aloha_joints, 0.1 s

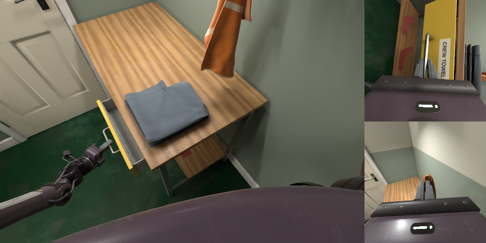R joints 101 63 -63 100 -58 -34 112, 672 -319 1403, 97 -6 -22, -6 -100 0, 3. L joints 40 44 -106 62 34 13 148, 553 219 725, 73 -55 -41, 15 -46 87, 10. Torso joints 777. Base. Head -14 57. Camera 124 -18 1474, 52 -13 -84, -25 -97 0
[0.701, 0.765, -1.858, 1.074, 0.595, 0.226, 2.576, 0.09, 1.762, 1.098, -1.108, 1.744, -1.015, -0.585, 1.956, 0.03, 0.777, 0.000, 0.000, 0.000, -0.251, 0.999]

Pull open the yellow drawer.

[0.696, 0.779, -1.855, 1.075, 0.605, 0.236, 2.575, 0.00, 1.762, 1.099, -1.108, 1.746, -1.014, -0.585, 1.956, 0.02, 0.778, 0.000, 0.000, 0.000, -0.252, 0.998]
